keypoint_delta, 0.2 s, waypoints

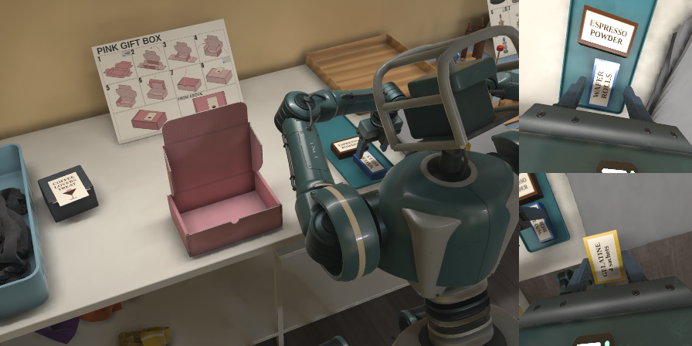R 465 900 1221, -7 97 25, 95 -1 31, 54. L 268 981 1283, -11 97 24, 92 1 40, 67. Base. Camera 1823, -3 63 77, 100 4 0

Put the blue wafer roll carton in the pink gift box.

R500500500510500503491500497 L499502499501500500501500501 B500500500
